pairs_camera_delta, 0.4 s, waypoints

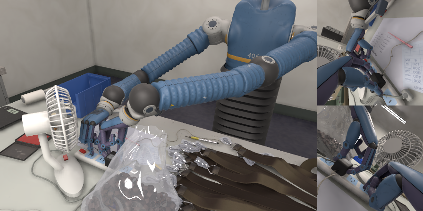R -226 157 813, -12 99 -12, -39 -15 -91, 0, tips 22 47 90, 15 42 143, 6 35 80, -9 31 71. L -142 164 763, -12 97 22, 86 21 -46, 41, tips 14 -12 145, 24 -68 143, 6 -67 143, -9 -36 58. Camera 1300, 2 -89 -46

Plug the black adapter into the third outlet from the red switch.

R: position x=-1 y=+9 z=+4 rotation rx=+0.5 ry=+0.2 rz=-0.2 thumb thumb_x=+0 thumb_y=+0 thumb_z=+0 index index_x=+0 index_y=-1 index_z=-1 middle middle_x=+0 middle_y=+0 middle_z=+1 ring ring_x=+0 ring_y=+0 ring_z=+0 | L: position x=+0 y=-1 z=-1 rotation rx=-0.1 ry=-0.1 rz=-0.1 grip=-15 thumb thumb_x=+1 thumb_y=-30 thumb_z=+0 index index_x=-2 index_y=+17 index_z=-5 middle middle_x=+0 middle_y=+17 middle_z=-7 ring ring_x=+0 ring_y=+0 ring_z=+0
